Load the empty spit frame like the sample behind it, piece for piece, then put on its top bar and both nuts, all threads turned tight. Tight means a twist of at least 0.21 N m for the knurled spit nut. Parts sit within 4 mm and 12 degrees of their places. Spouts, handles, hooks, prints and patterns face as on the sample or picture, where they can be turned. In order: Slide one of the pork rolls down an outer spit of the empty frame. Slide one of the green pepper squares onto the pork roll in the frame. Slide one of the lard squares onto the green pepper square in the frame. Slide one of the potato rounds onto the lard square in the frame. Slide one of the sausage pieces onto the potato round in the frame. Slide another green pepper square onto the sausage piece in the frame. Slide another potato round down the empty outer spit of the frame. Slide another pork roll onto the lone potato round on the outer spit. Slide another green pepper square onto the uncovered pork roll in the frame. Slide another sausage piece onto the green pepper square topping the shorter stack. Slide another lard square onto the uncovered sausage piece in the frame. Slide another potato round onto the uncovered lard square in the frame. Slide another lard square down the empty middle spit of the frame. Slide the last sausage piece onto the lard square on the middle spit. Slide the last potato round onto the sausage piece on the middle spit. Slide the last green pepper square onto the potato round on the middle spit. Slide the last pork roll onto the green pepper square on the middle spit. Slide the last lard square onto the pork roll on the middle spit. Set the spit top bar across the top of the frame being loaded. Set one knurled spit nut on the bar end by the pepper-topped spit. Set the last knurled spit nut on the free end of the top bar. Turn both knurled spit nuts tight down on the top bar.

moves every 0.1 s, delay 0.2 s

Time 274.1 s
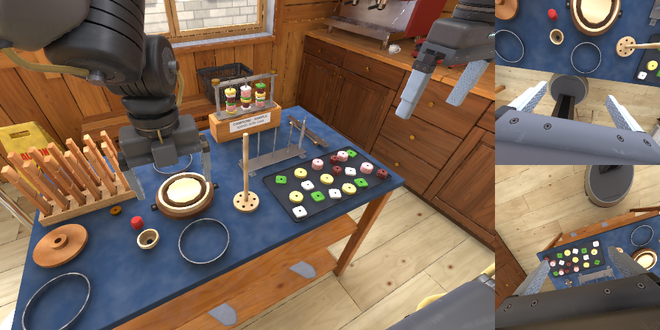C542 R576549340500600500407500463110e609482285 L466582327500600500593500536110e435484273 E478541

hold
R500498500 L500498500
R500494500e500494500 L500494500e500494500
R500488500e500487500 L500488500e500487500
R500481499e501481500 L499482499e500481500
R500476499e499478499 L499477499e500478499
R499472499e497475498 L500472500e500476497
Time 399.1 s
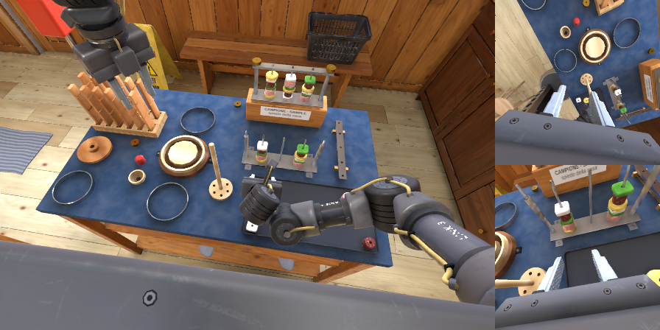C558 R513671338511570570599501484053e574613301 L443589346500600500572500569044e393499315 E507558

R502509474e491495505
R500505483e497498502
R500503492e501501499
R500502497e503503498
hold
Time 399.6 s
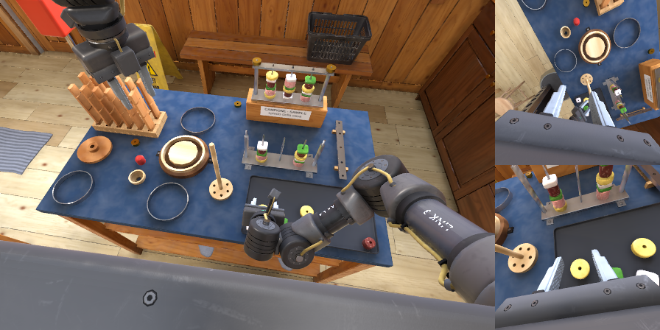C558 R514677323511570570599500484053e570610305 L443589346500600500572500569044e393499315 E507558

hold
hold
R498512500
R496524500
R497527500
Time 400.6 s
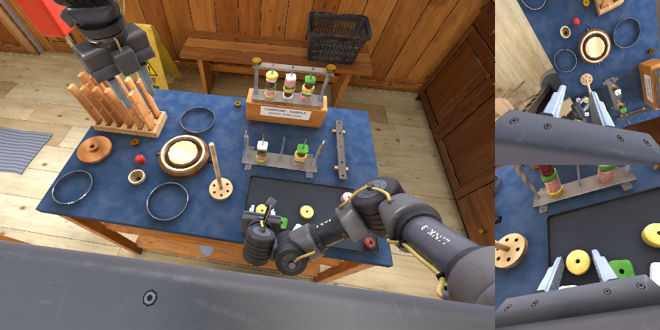C558 R512688323511571570599500484053e571619296 L443589346500600500572500569044e393499315 E507558

hold
hold
hold
hold
hold
R500498500
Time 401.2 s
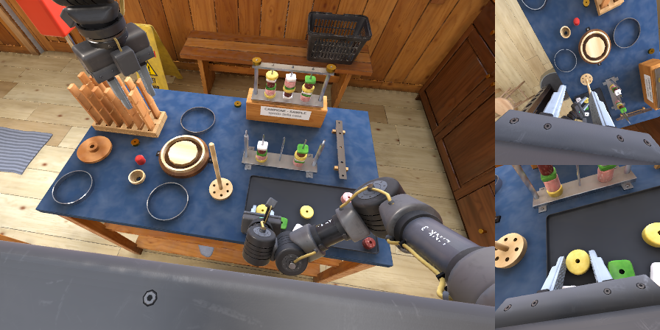C558 R513688323511571570599500484043e571619296 L443589346500600500572500569044e393499315 E507558

R500490500500500500490
R499480502
R500470511
R500463523
R501463534
R500466540
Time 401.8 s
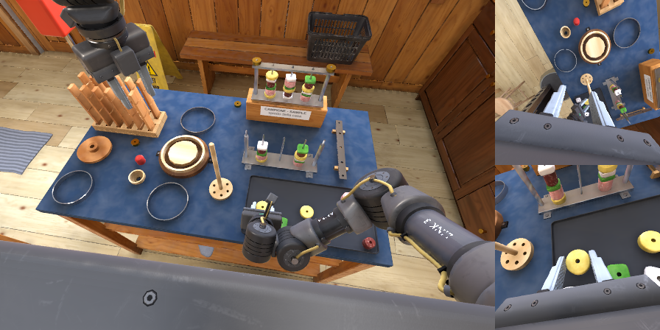C558 R513678326511571570599500484043e574613302 L443589346500600500572500569044e393499315 E507558

R501468542
R500468542
R500468542
R500469542
R500470544
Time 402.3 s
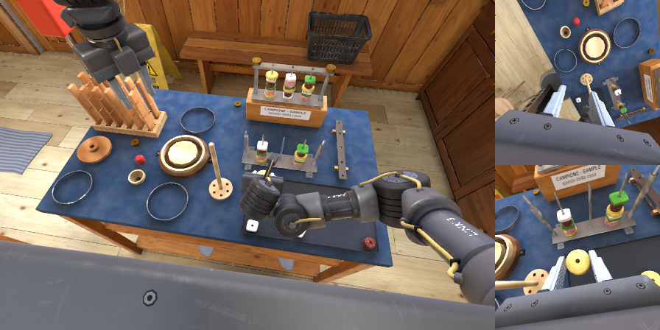C558 R513661347512571569599500484043e579615298 L443589346500600500572500569044e393499315 E507558

R500473545
R501481544
R501490540
R500496529
R500498519
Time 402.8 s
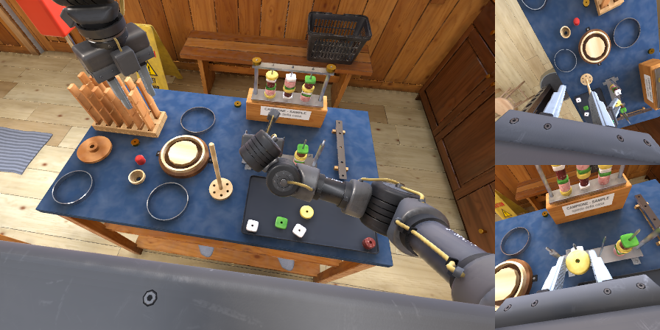C558 R514648370512571569599500483043e572620295 L443589346500600500572500569044e393499315 E507558

R500500508
R500501502
hold
hold
hold
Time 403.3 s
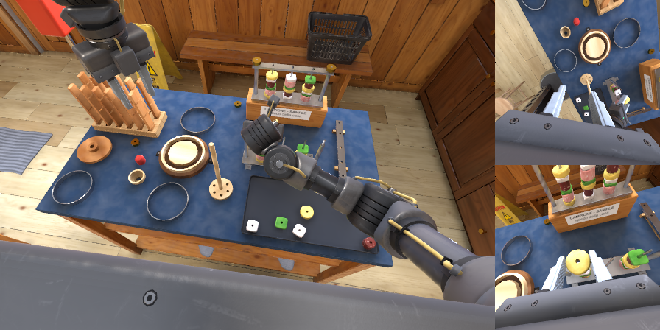C558 R514648377512571570599500484043e569621295 L443589346500600500572500569044e393499315 E507558

hold
R500504499
R500508499
R500511499e496505494
R500512500
R500514500
R500513500500500500510
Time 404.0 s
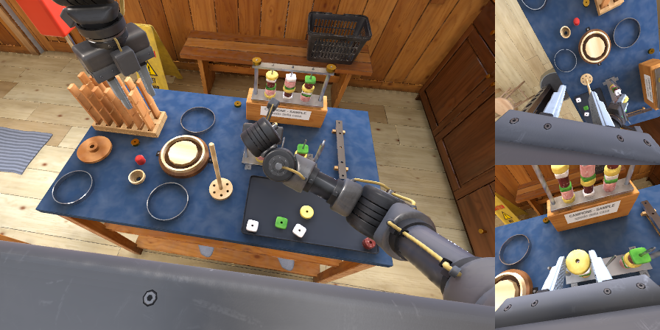C558 R514652377511571570599500484043e568622293 L443589346500600500572500569044e393499315 E507558

R500513499499500500508
hold
hold
R500497501
R500485500
